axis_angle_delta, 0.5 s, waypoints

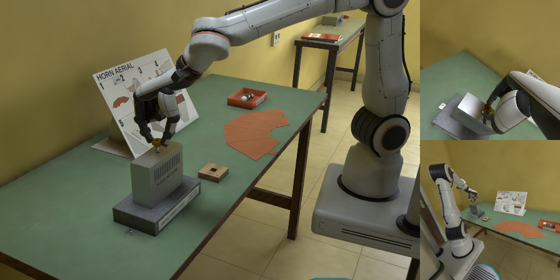R 576 291 206, 0 0 -100, 100 -10 0, 10, tips 21 45 175, 22 88 177, 9 64 89, -14 61 79, -32 59 72. Camera 99 1145 667, 33 -84 -43, -93 -37 2

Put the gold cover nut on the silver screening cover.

position: 0.0 0.0 -0.8; rotation: -0.59 0.20 -0.78 0.5; gripper: 0.1; thumb: 0.2 1.1 -0.3; index: 0.2 -1.2 -0.3; middle: 0.0 -0.1 0.0; ring: 0.0 0.0 0.0; little: 0.1 0.0 0.0
